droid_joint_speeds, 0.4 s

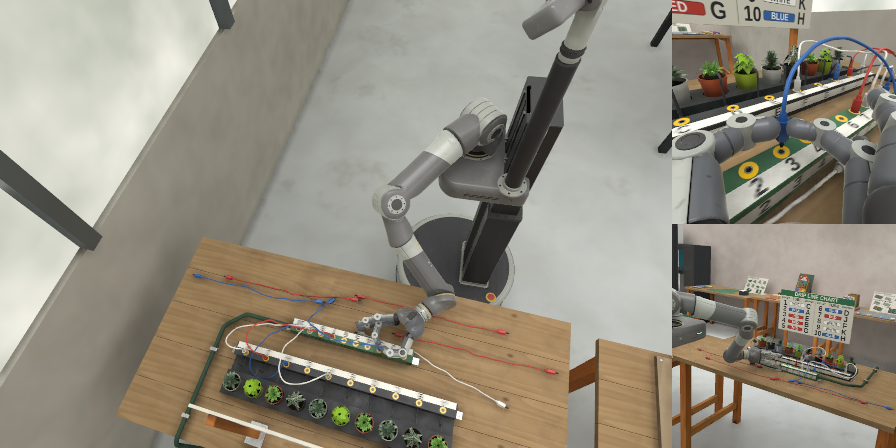R joints -46 99 44 92 33 -116 84, 279 671 80, 67 74 -6, 74 -67 0, 5, tips 0 -16 158, 30 95 176, 0 12 160, -30 95 176. Torso joints 905. Base. Camera 205 1032 1547, 19 -47 -86, -97 -22 -9

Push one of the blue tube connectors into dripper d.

[-0.01, 0.02, -0.01, -0.03, -0.01, 0.01, 0.01, 1.00, 0.000, 0.000, 0.000, 0.000, 0.000, 0.000, 0.000, 0.000, 0.000, 0.000, 0.000, 0.000, 0.000, 0.000, 0.000, 0.000]
